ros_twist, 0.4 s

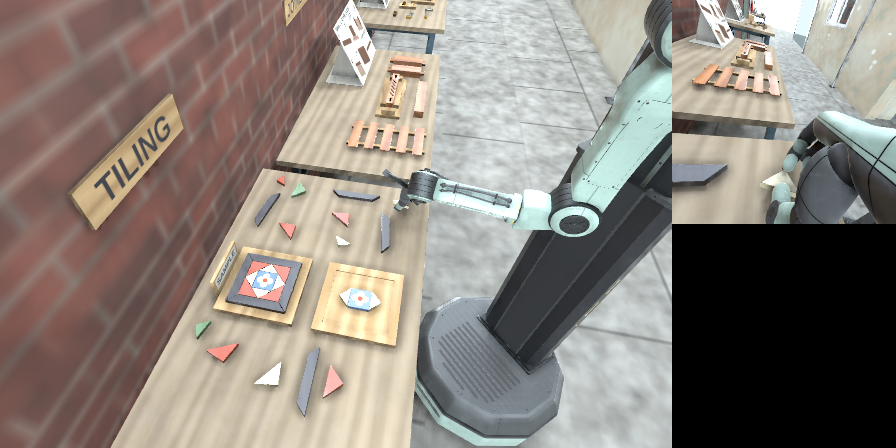R 232 -399 27, 14 -32 -94, -92 -40 0, 9, tips 23 35 129, 24 74 131, 8 52 78, -13 50 69. Base. Camera 861 268 894, -34 -59 -74, -87 49 0

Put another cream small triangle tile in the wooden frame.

twist: {linear: {x: 0.177, y: 0.128, z: 0.067}, angular: {x: 0.01, y: -0.01, z: 0.20}}
gripper: {position: 0.000}
thumb: {thumb_x: 0.000, thumb_y: 0.000, thumb_z: 0.000}
index: {index_x: 0.000, index_y: 0.000, index_z: 0.000}
middle: {middle_x: 0.000, middle_y: 0.000, middle_z: 0.000}
ring: {ring_x: 0.000, ring_y: 0.000, ring_z: 0.000}
cmd_vel: {linear: {x: 0.000, y: 0.000}, angular: {z: 0.000}}
